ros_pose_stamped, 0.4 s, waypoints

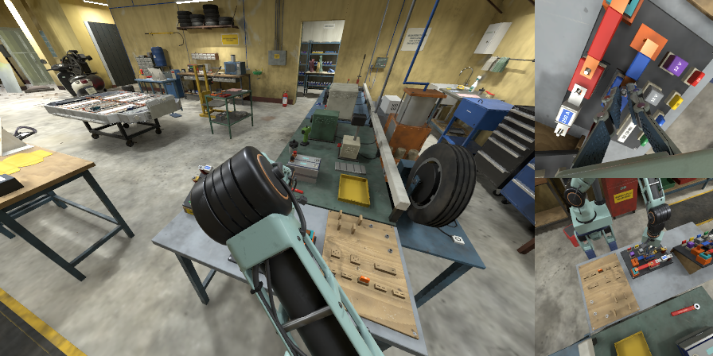R 439 293 86, 0 0 -100, -70 -72 0, 12. Base. Camera 1 168 691, 75 30 -59, 37 -93 0
pose: {position: {x: 0.4392, y: 0.2928, z: 0.0864}, orientation: {x: -0.926, y: 0.377, z: 0.000, w: 0.001}}
gripper: {position: 0.0120}
base: {forward: 0.0000, left: 0.0000, turn_left: 0.000}

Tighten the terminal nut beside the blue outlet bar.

pose: {position: {x: 0.4400, y: 0.2922, z: 0.0869}, orientation: {x: -0.655, y: 0.756, z: -0.002, w: 0.000}}
gripper: {position: 0.0000}
base: {forward: 0.0001, left: -0.0004, turn_left: 0.000}
